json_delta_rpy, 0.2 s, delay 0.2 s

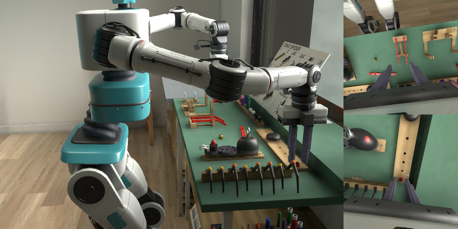R 581 -224 37, 0 0 -100, 100 1 0, 28. L 410 192 137, 0 0 -100, -2 100 0, 64. Base. Camera 161 -1146 497, 4 95 -31, 100 -5 -2

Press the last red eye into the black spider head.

{"right": {"position": {"x": -0.1, "y": -0.2, "z": -1.0}, "grip": 0.00}}
